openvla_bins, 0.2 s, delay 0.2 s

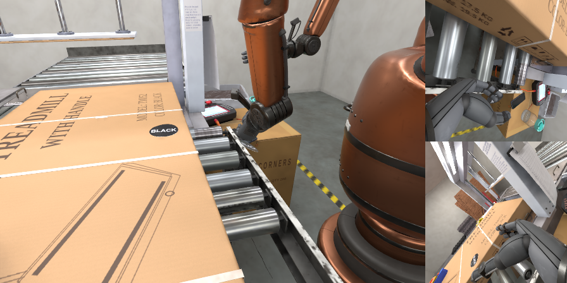R 149 -301 847, -60 36 -71, -77 -3 64, 81, tips 13 -10 103, 18 89 104, 3 90 105, -11 90 102. L 98 -63 768, 9 -41 91, 35 -84 -41, 31, tips 13 -18 104, 20 -61 106, 5 -61 105, -8 -34 56. Camera 1161, -1 -89 -46

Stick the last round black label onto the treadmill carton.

128 128 128 128 128 128 255 128 128 128 128 128 128 128 128 128 128 128 128 149 153 147 129 110 115 97 128 128 128 128 128 128 128 128 128 128 128 128
